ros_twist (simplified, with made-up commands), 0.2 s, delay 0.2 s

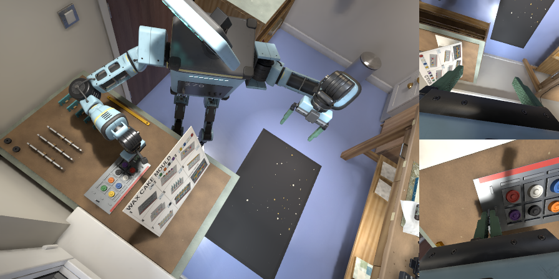R 429 -304 896, 1 0 -100, 84 -55 1, 6. L 405 323 1279, 29 -17 -94, 51 86 0, 110. Base. Camera 782 -131 1974, -40 16 -90, -1 98 18

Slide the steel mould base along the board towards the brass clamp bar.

right_twist: {linear: {x: -0.060, y: 0.036, z: -0.001}, angular: {x: 0.00, y: 0.00, z: 0.00}}
right_gripper: {position: 0.000}
left_twist: {linear: {x: 0.000, y: 0.000, z: 0.000}, angular: {x: 0.00, y: 0.00, z: 0.00}}
left_gripper: {position: 0.110}
cmd_vel: {linear: {x: 0.000, y: 0.000}, angular: {z: 0.00}}
